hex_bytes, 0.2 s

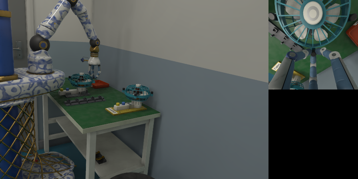R -273 359 1544, 0 100 0, 62 -1 79, 11, tips 0 -13 146, 13 7 146, -11 7 147. Base. Camera 509, 2 27 96, 100 -9 0

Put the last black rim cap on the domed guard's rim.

7D77FC830828806800FFF800800800800800800800800800800800800
